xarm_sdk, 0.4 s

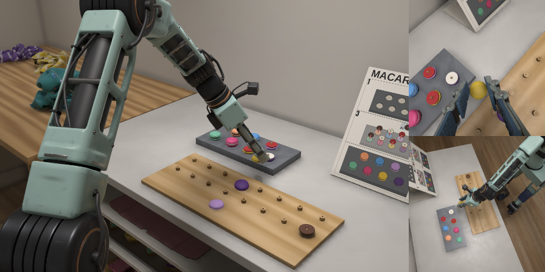R 672 -25 887, 36 -41 -84, -76 -65 0, 35. Camera -259 -383 1421, 78 43 -44, 47 -88 -3
arm.set_servo_cartesian([672.4, -25.0, 886.5, -179.9, -33.0, -49.4])
arm.set_gripper_position(214)

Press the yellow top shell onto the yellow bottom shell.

arm.set_servo_cartesian([759.5, 31.4, 884.1, -179.4, -33.2, -36.9])
arm.set_gripper_position(202)
